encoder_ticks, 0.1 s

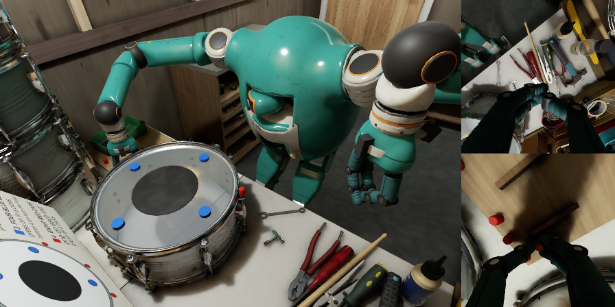R joints 74 81 -61 105 85 -77 -109, 479 -340 781, 0 0 -100, -88 48 0, 3, tips 0 -12 145, 12 9 147, -12 8 146. L joints 84 106 -36 123 -65 100 99, 370 349 1029, 1 1 -100, 61 80 1, 0, tips 0 -1 139, 12 7 141, -12 0 145. Torso joints 406. Base. Camera 718 385 1378, -55 -54 -64, -65 75 -7
2894,2973,1357,3242,3014,1168,806,3,0,-12,145,12,9,147,-12,8,146,3002,3255,1642,3444,1307,3188,3172,0,0,-1,139,12,7,141,-12,0,145,406,0,0,2048

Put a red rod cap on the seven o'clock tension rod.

2910,2987,1371,3253,3034,1146,807,0,0,-5,142,12,2,145,-12,1,144,3002,3256,1642,3444,1308,3187,3172,0,0,7,142,12,-6,147,-12,-7,148,406,0,0,2048
